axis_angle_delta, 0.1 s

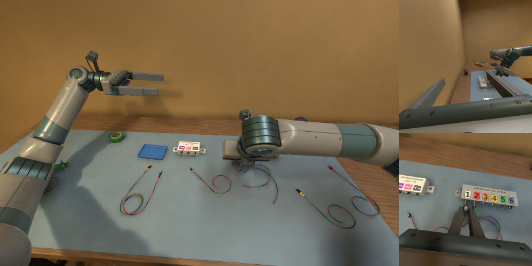R 554 -31 21, 49 7 -87, 14 -99 0, 18. L 670 285 234, 24 -97 -7, -97 -24 4, 128. Camera 140 20 466, 76 16 -62, 21 -98 0

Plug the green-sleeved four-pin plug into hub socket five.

right position: 0.0 0.0 0.2; rotation: -0.19 -0.68 -0.71 0.1; gripper: 1.8
left position: 0.0 0.0 0.0; rotation: 0.69 -0.72 0.01 0.1
